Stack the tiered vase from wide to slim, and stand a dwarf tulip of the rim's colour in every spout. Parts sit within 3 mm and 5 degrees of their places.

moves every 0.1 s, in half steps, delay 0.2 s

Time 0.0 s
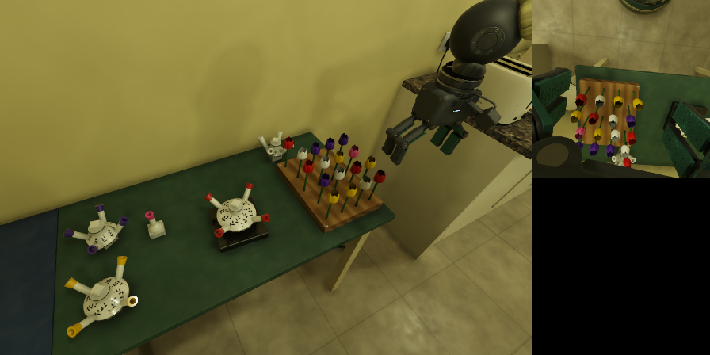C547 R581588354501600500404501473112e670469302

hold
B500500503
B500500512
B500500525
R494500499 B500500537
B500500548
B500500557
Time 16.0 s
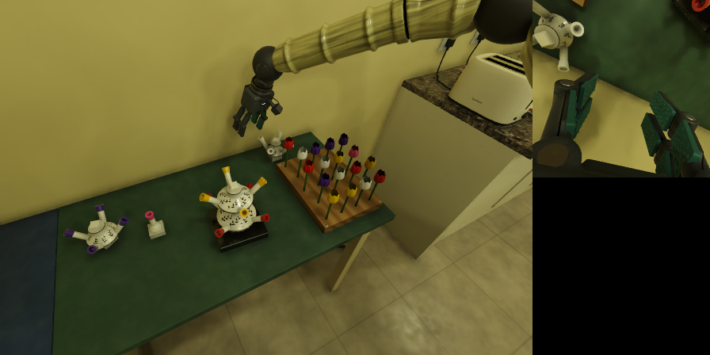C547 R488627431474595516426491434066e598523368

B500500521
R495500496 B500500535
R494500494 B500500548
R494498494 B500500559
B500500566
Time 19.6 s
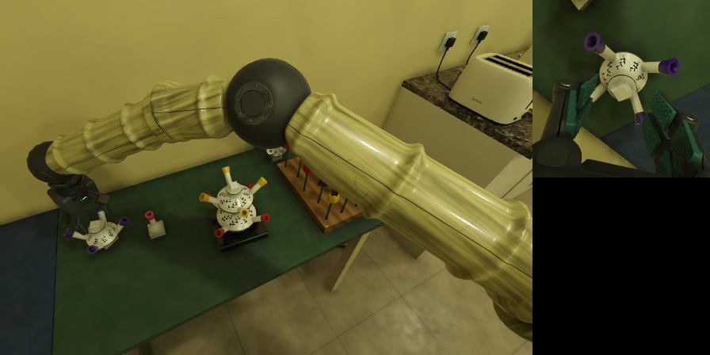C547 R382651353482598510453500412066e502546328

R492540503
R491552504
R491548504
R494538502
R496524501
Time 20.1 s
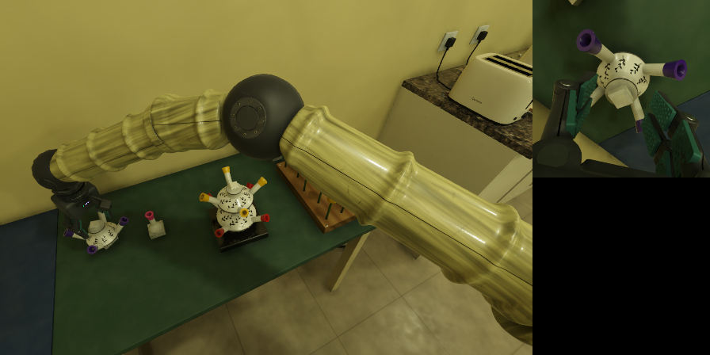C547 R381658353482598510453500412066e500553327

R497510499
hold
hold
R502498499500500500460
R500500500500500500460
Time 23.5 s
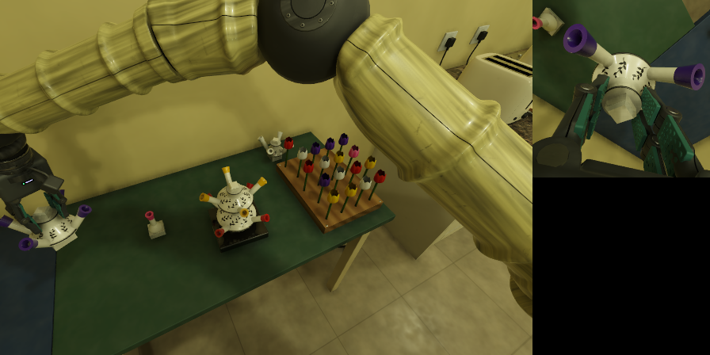C547 R387610327483598496447487416040e514519326

R503482486499500498500
hold
hold
hold
B500500499
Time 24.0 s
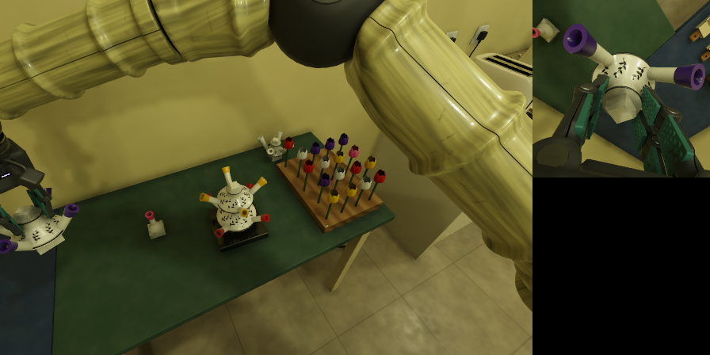C547 R388604322484599494446487417040e514516324

B500500492
B500500480
R503496505 B500500466
R504496507498500501500 B500500452
R505496504 B500500441
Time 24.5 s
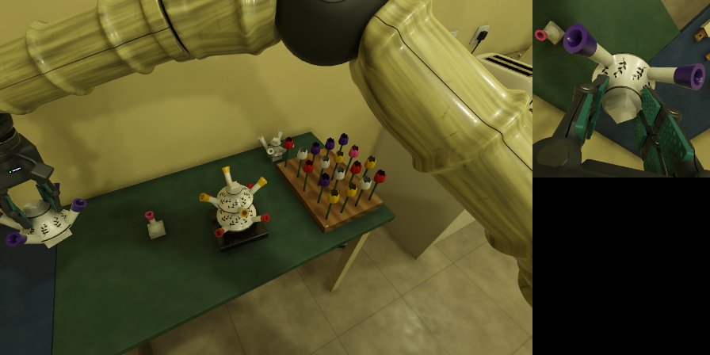C547 R392604328484599495444487418040e518516327

R506496501 B500500434
B500500430
R502494499 B500500429
B500500430
R501496497 B500500435
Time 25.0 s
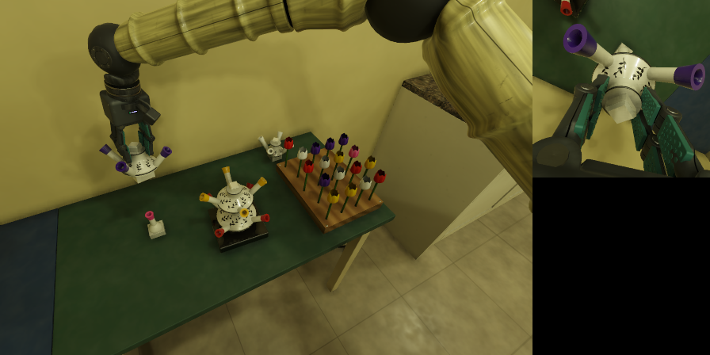C547 R427605377483599498427486433040e550516347

B500500442
B500500453
R497496495 B500500467
R494496494 B500500482
R494496494
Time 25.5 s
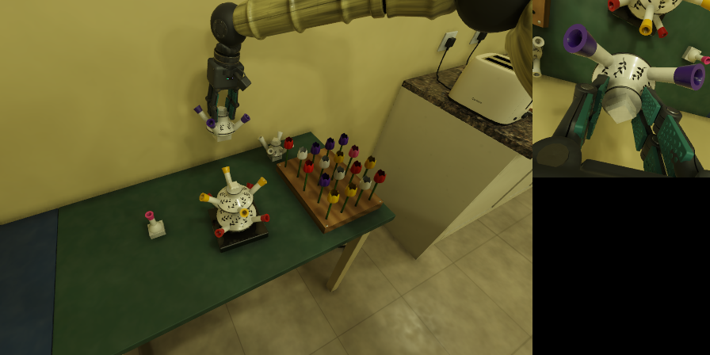C547 R475604419483598502413486452040e588516360

R494496494
hold
R501496497
hold
hold
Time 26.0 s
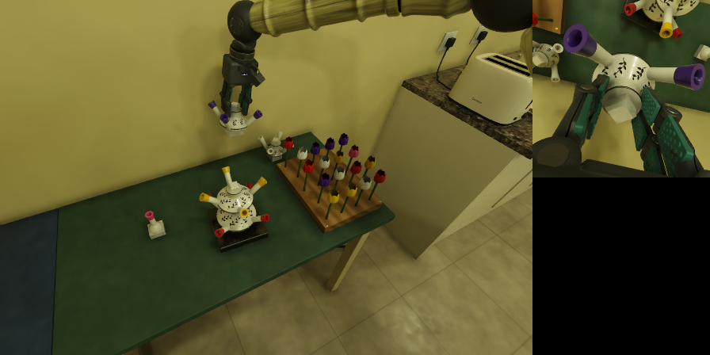C547 R479604421483599503412486454040e589516360

hold
R501496487501500497500
R503496472503500493500
R504496452504500488500
R505498432503500483500
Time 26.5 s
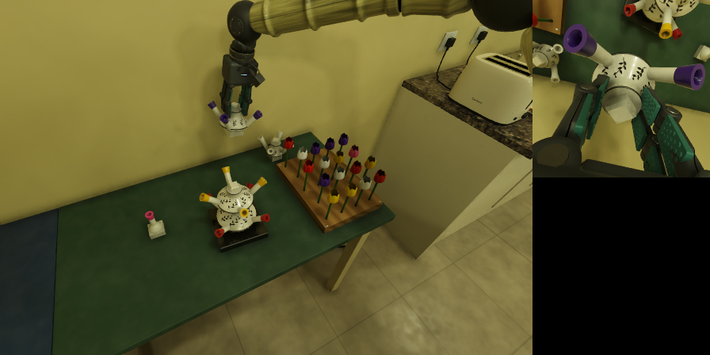C547 R479605419485599503412488454040e589514359

R504500417505500482500
R504502410509502484500
R505506407509504489500e486450451
R504508406509506496500e492452452
R502510407509508503500e494448448
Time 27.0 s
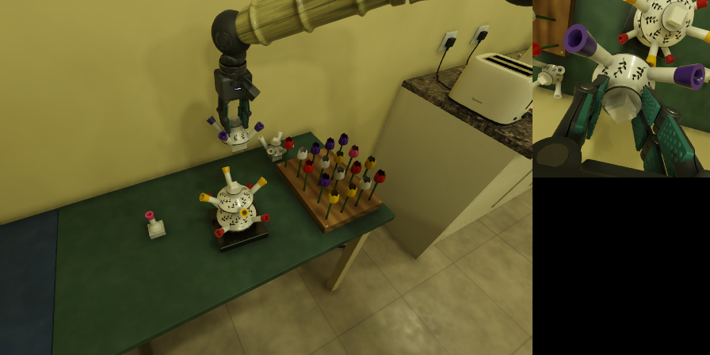C547 R480606399498599510411503455040e584502347

R500510411510508508500e494450448
R498508422508508509500e495458453
R500508435506506508500
R501506456502504506500
R503504472501504504500
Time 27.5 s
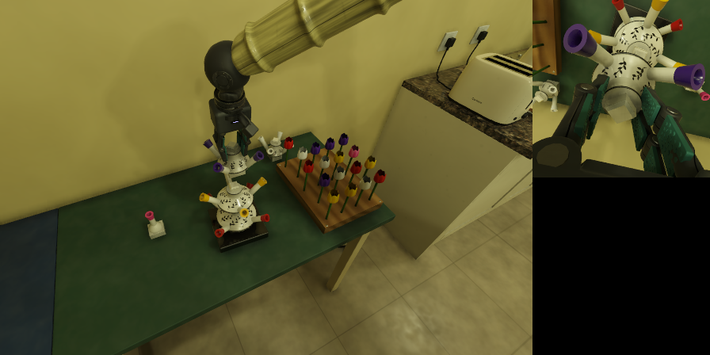C547 R480609378495598519408503461040e582491335

R500500486
R500498493
hold
hold
hold
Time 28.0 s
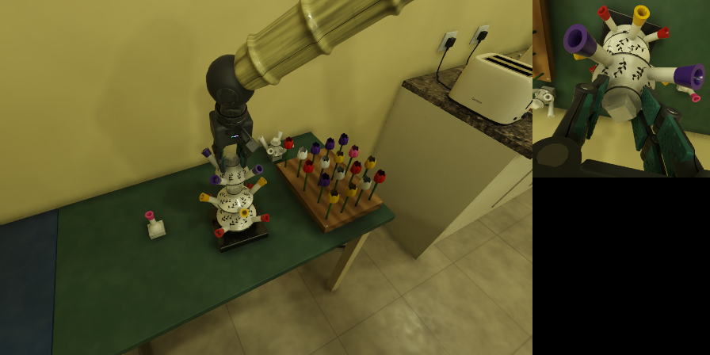C547 R480610370492598521407500464040e582487330

hold
hold
R500498500
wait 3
R502504499
R503512501499498498500
R500516500
R500514500
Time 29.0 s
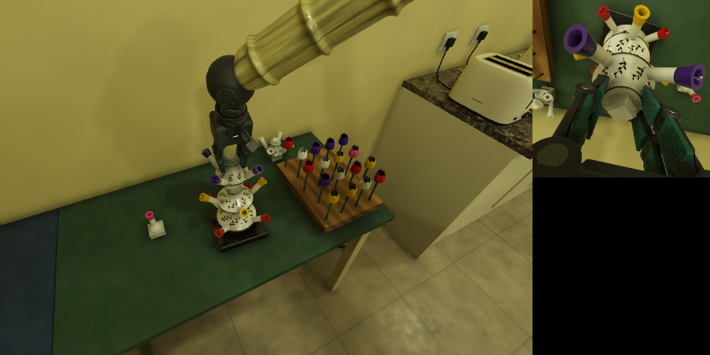C547 R480611371492598520407500464040e582487331

R501512497
R501510497
R500510500
R500508500
R501504497
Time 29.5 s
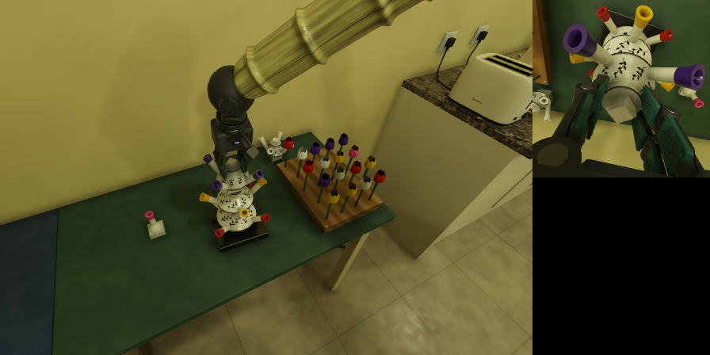C547 R481616371493598520407500463040e580489332

R501502497
hold
hold
R500500500500500500525
hold
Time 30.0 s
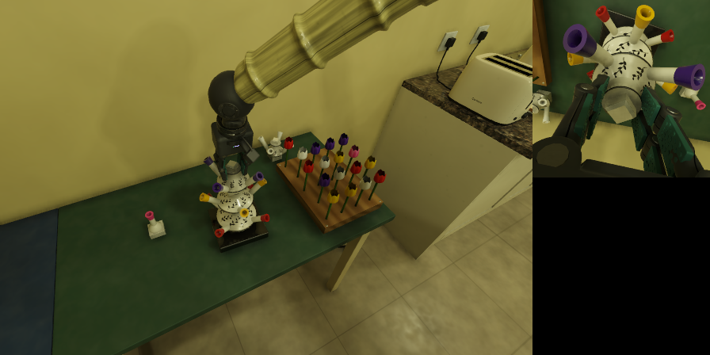C547 R481618371493598520407501463040e579490332

hold
hold
hold
hold
R501488497e507498503
R501476494e513492501
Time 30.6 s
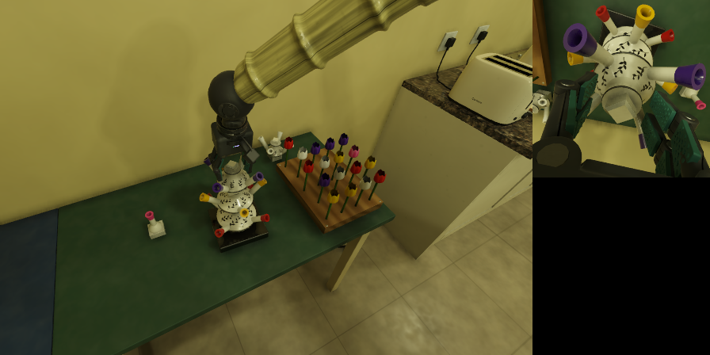C547 R481618371493598520407501463066e579490332

R503460491e517482493
R507450493500502500500e523478492
R511444517498510504500
R518446548493520507500
R523460574490528510500
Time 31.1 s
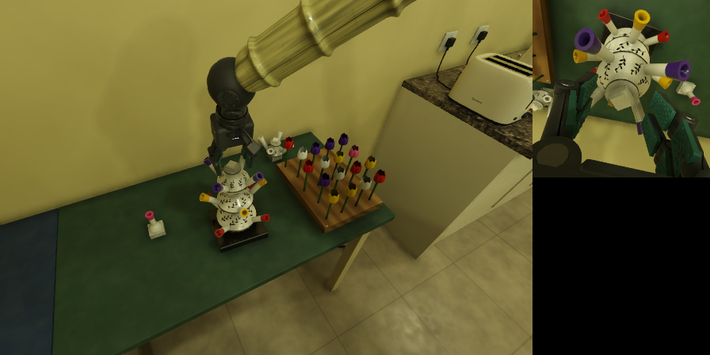C547 R481610370493598520407500463066e583487331

R524480582490532510500e537518540
R523494584490532510500
R523502581490532510500
R523506576490532507500
R522510575490532507500
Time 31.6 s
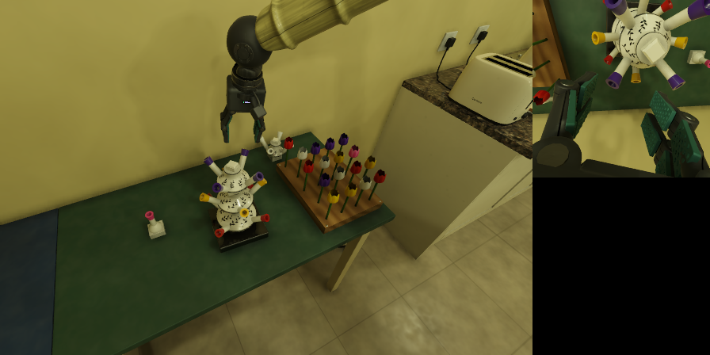C547 R487601390488598513401489491066e594490341

R522516575489532505500e510534537
R522520572491532504500e506536537
R523524569491534504500e500534532
R522526568491534501500e495536528
R520528566492532498500
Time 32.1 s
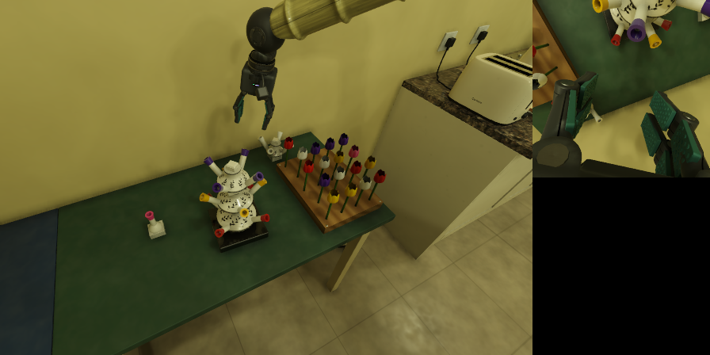C547 R493605409487599507403485520066e596498349

R519532564492532498500
R521538563492534498500
R523542562493534497500
R523546562495534496500
R523550562495534496500e482556527
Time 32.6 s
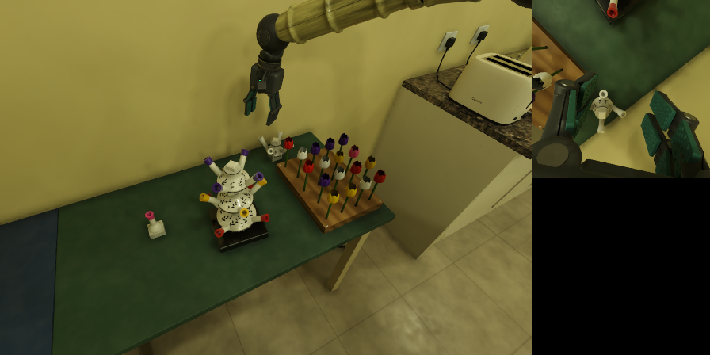C547 R499615430489599502417490554066e591512358

R525556563497532495500
R529564560497532492500
R528572556497532492500
R526576553500530493500
R527576544500526493500
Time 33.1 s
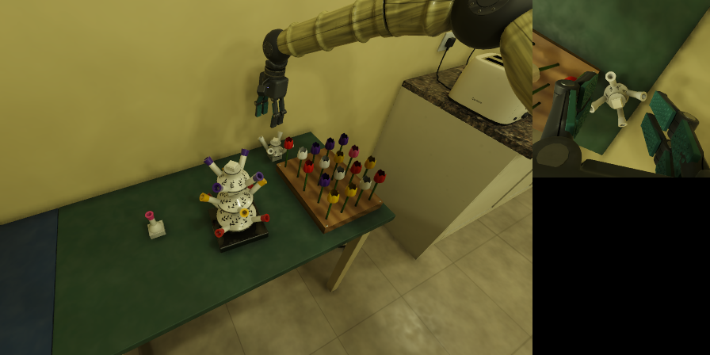C547 R506628445494600499435497576066e585525364

R525572534501522494500
R517558522502514496500
R511538512502508496500
R505516504
R502504499
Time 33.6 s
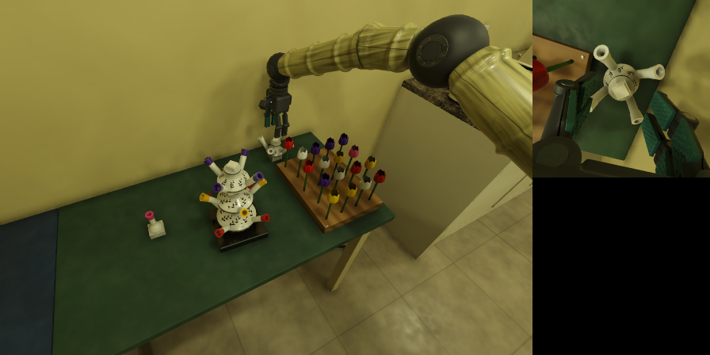C547 R512648456500600499454501589066e579544368

hold
hold
R499518498
R501540497e500526507
R501552497e501532509
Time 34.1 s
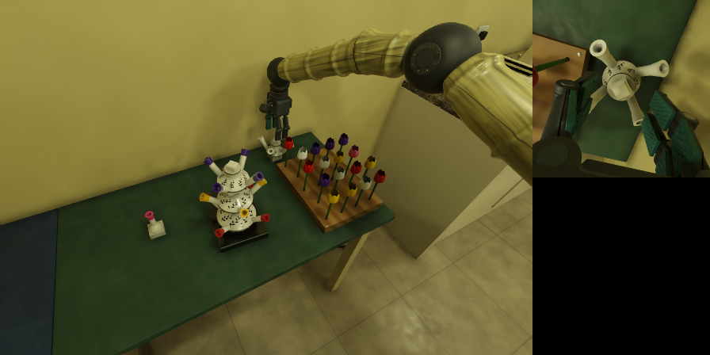C547 R513651457501600500455501589066e578546368

R500550500
R499538498
R501526497
R501510497
R502502499
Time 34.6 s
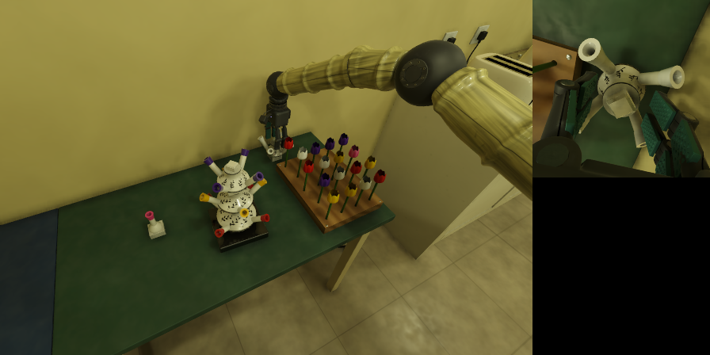C547 R513663457501600499455501589066e578553370

R500498500
R500498500500502500460
R499498498500500500460
R499498498500500500460
R499498498500500500460
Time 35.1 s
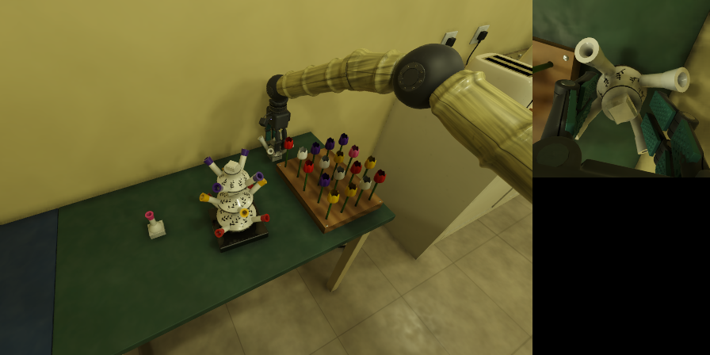C547 R513665457501600499456501590061e577554370

hold
hold
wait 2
R502478499
R499456498
R495436496
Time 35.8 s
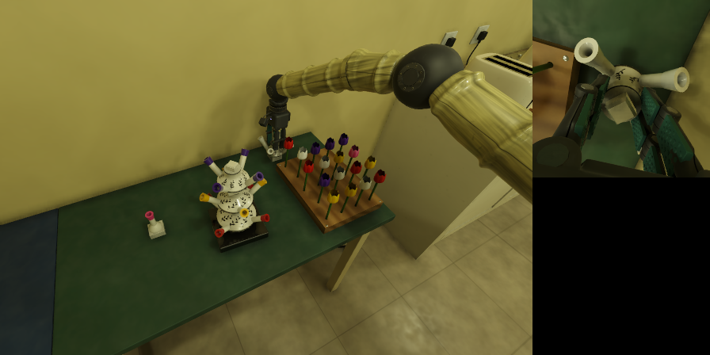C547 R513665457501600499455501589039e578553370

R490428492
R482414491
R478404486
R473398482503498501500
R473396477506496498500e500436476
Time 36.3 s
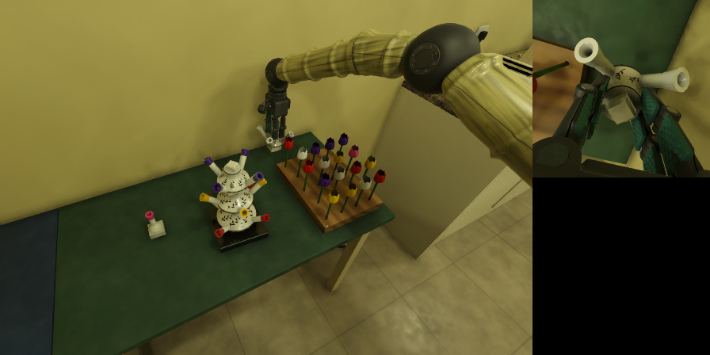C547 R510646456501600499455501589039e578541366

R473396475511492498500
R472398473515488497500
R471400469517486496500
R473402463517484496500
R475404459514480495500
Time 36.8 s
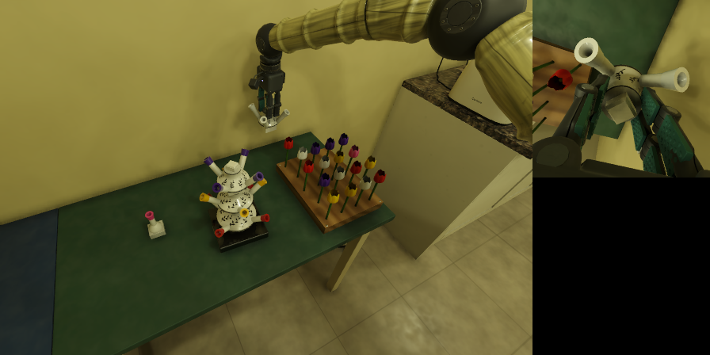C547 R504621450502600508450494586039e578525359

R477404455511480495500e505434453
R475408449510480493500e507438454
R476410444508478494500
R476414436504478495500
R479418430498478494500
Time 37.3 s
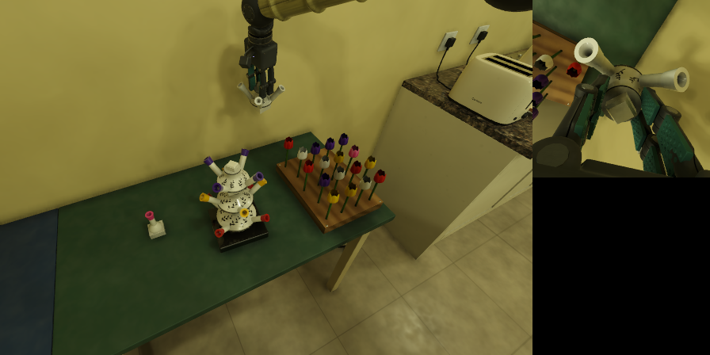C547 R496594438503598522433486573039e578501343

R483428425494478494500
R483436417491476497500
R486448408488478496500e528462477
R487458402483478497500
R488476400482480498500
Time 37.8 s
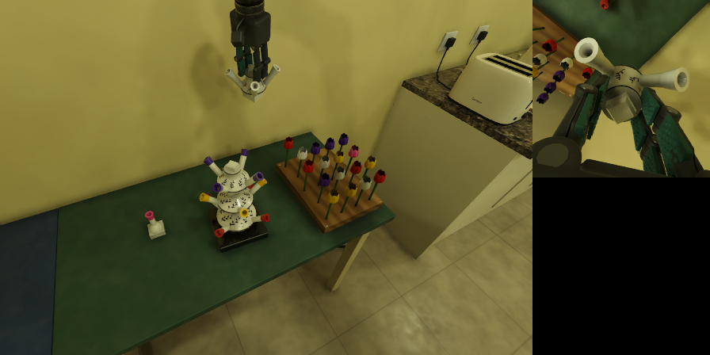C547 R491575420503598520419490558039e582490334

R488496397481482501500
R488516397481484501500
R486530401483486500500e513492498
R482548409487490499500
R478560421493496500500
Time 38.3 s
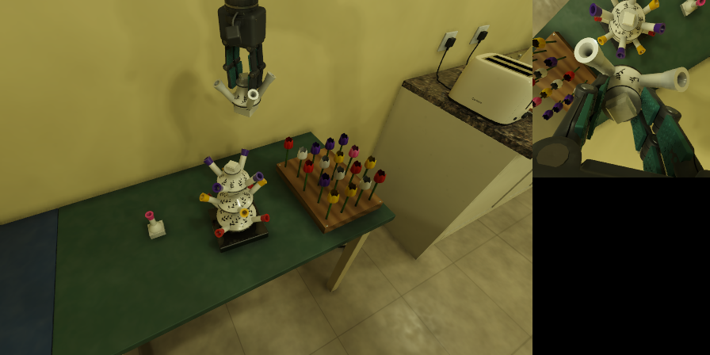C547 R488571392501600506410499544039e588482329

R476562439
R474558455
R479544473
R485530486
R492514491
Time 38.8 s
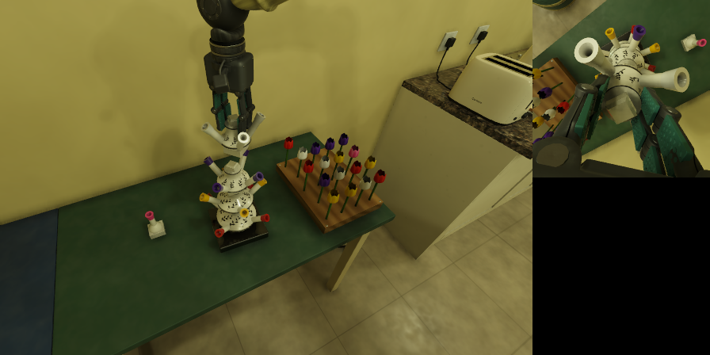C547 R483586373502600501408501539039e583483326

hold
hold
hold
R500504500e503506508
R499512498
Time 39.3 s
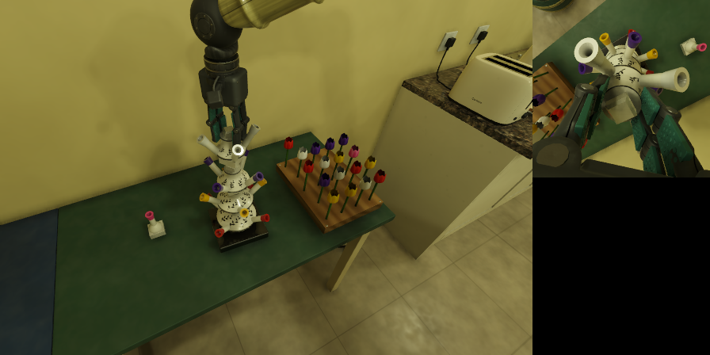C547 R481591371502600500408501539039e581484326

R499516498
R499514498
R502512499
R503512501
R503510501
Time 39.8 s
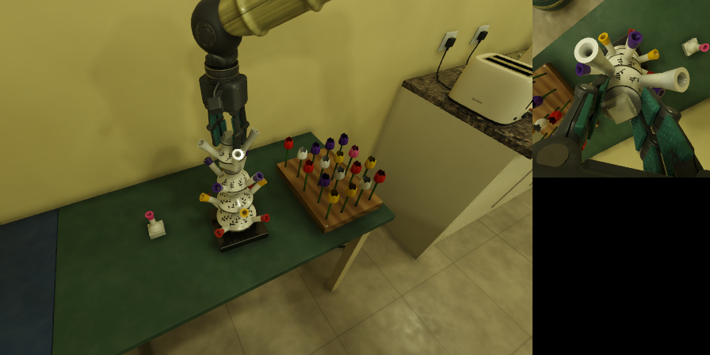C547 R480594371502600500408502539039e580486327

R502508499
R501506497
hold
R500500500
hold
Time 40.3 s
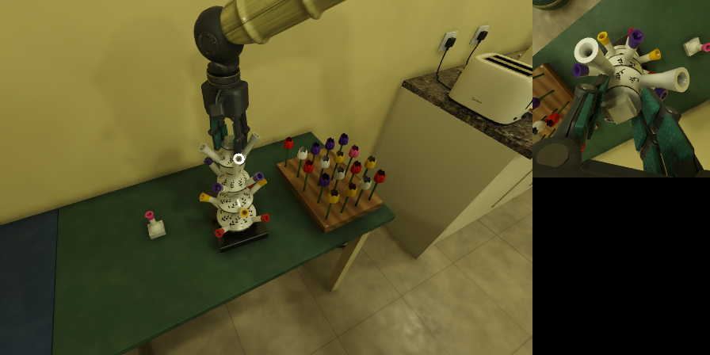C547 R481598371501600500408501539039e580486328

R499498498
hold
hold
hold
R499496498
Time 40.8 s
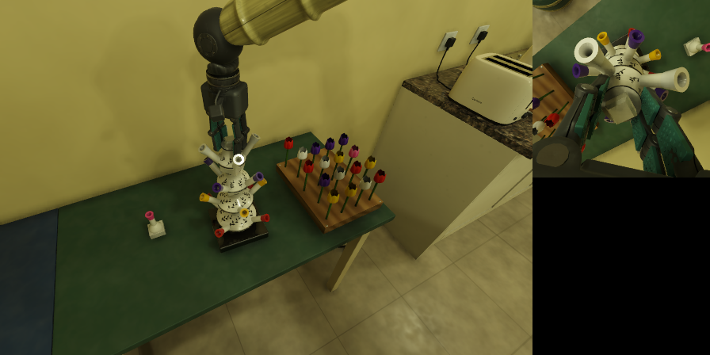C547 R480598371502600500408501539039e579486328

hold
R499498498
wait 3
R502498499
R502496499498500501500
hold
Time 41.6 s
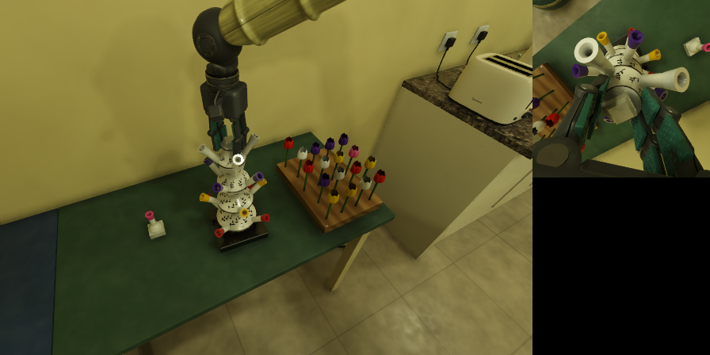C547 R480598371502600500408501539039e579486327

R500498500
R499500498
hold
hold
hold
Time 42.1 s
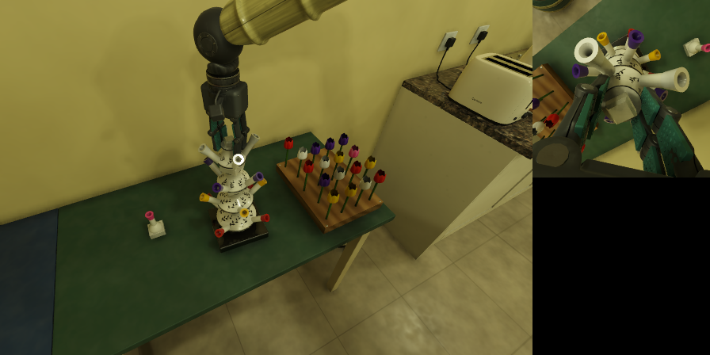C547 R480598371502600500408501539039e579487328

R500500500500500500526
hold
hold
hold
hold
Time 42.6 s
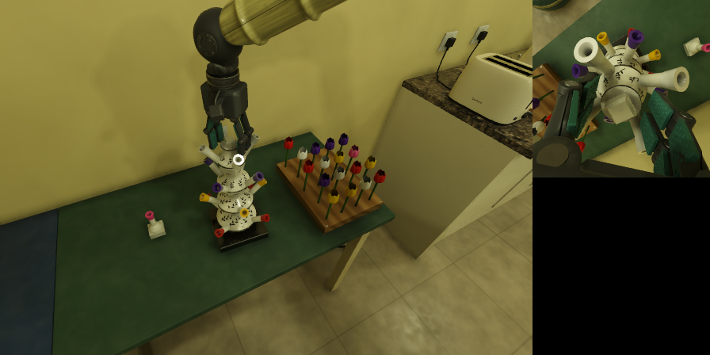C547 R480598371502600500408501539065e579487328

hold
R501488497
R501474497
R500458500
R497446495e513484491
R477446470503494501500e500484478
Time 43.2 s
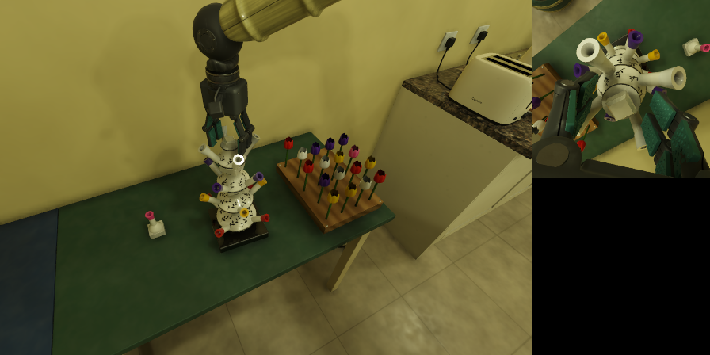C547 R480595371501600500408501539066e580486327

R458458441506488498500e479486461
R441482424508484497500
R435506421508480497500
R435534428508476497500
R436556442508474497500e437526475
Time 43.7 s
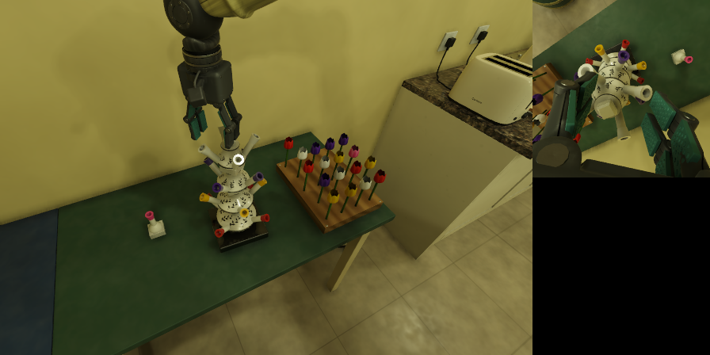C547 R472584360502600504405501532066e577482319

R435572454509472499500e438538487
R434580467508470502500
R436584480508468502500
R439588493508468502500
R441592502509468503500
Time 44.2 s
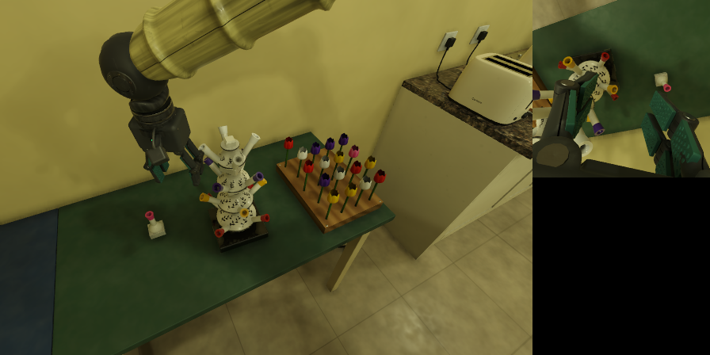C547 R454600345502599512400501507066e559490312

R442590510509468503500e447564511
R444588516509468503500e451570516
R444590524509468503500e454576517
R443590529508472504500e456582517
R443586534508476504500e459584518
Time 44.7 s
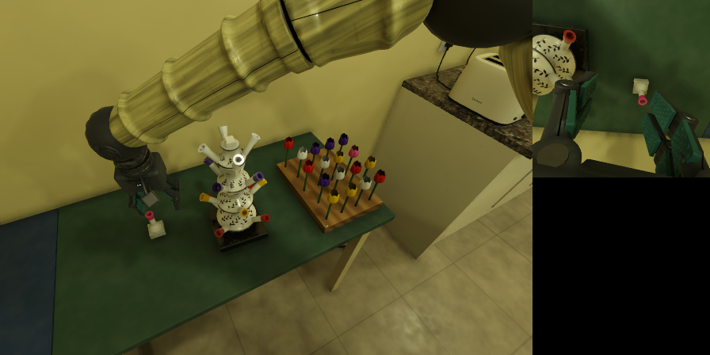C547 R438625346497598520403501477066e543508314

R445580537505482504500
R450574536505490504500
R462558533
R475538524
R488516515
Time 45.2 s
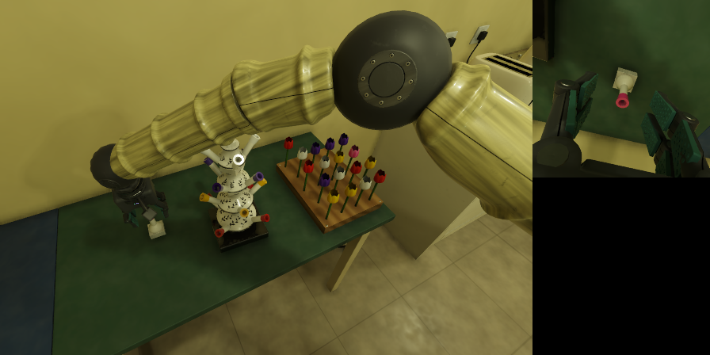C547 R423648354491597523409501458066e531533318

R498504504
hold
hold
hold
R498500501
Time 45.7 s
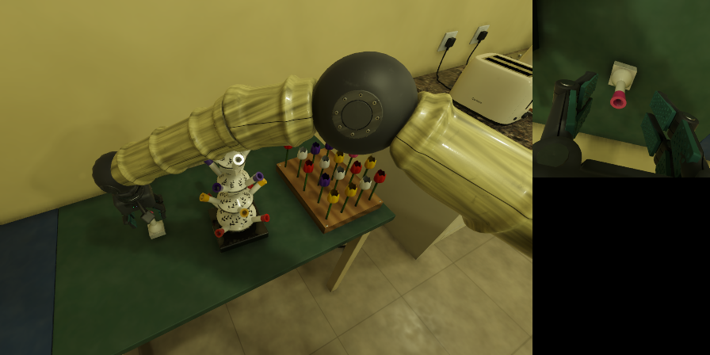C547 R419653357490597524409501458066e529540318

R497508502
R496524505
R495546511
R494564516
R492572517
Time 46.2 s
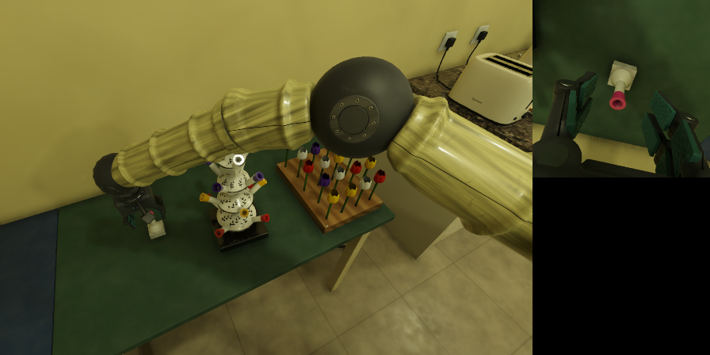C547 R418657358490597524409501458066e527545319

R493566514
R493556512e495556511
R495546511e497548509
R497536509e495536503
R496524505e497526502
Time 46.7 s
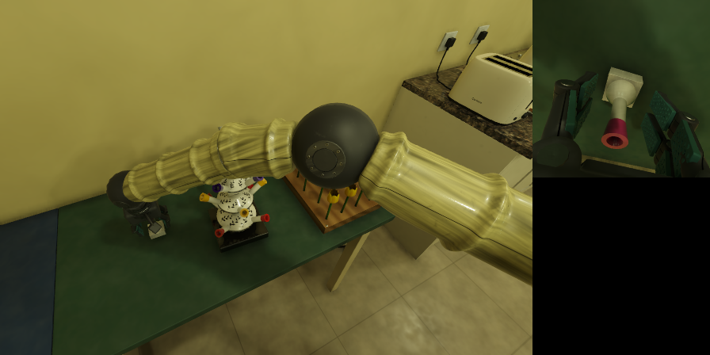C547 R417673361490597524409501458066e525558320

R498514501e499516503
Re498506501
R499498503
R500498500
R502500499500500500460
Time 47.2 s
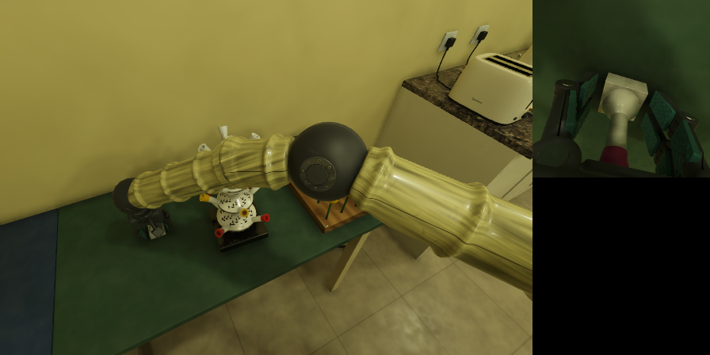C547 R416679363490597524409501458066e524565321

R500500500500500500460
R500500500500500500460
R500500500500500500460
R500500500500500500490
R500500500500500500490
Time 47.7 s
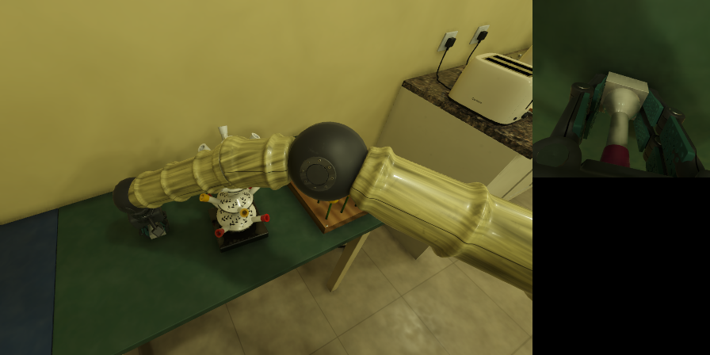C547 R416679363490597524409500458045e524565321

R500500500500500500490
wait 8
R500480500
R501458502
R504440502
R508436502
R512422507497500499500
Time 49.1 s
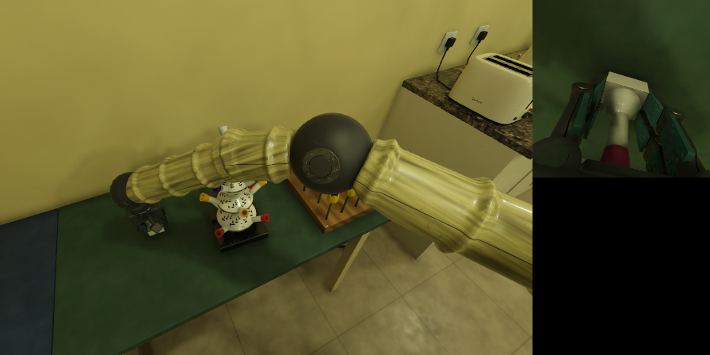C547 R416674364489597524409500458046e525561321

R516410509496498501500
R520400508488496503500
R522400507477492506500
R523402509470490506500
R526404509468490507500e568466568
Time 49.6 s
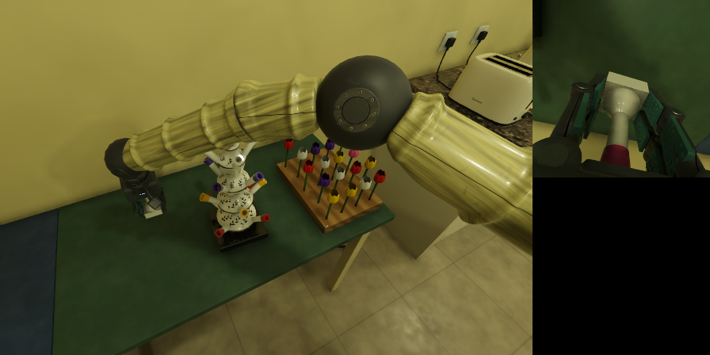C547 R421648365486598515411494455045e535540328

R528402510471492507500e567470563
R531400510476492507500e561468551
R534404511482494502500e554466536
R538406513488498501500
R541408514497502499500
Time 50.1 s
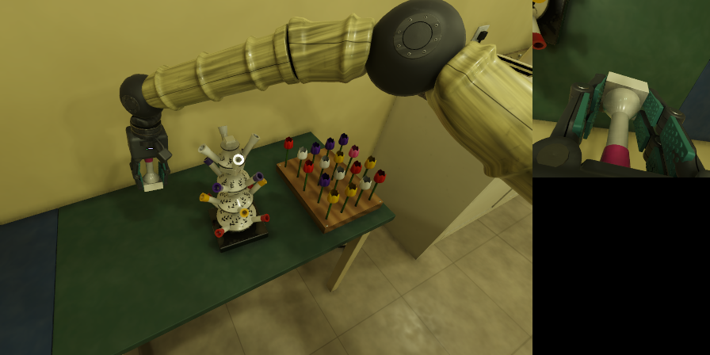C547 R428624368480598492415479452045e549532340

R545408513503504498500
R551410511513508494500
R556414511519510492500
R560418510525512490500e542410459
R567424510529514490500e542410452
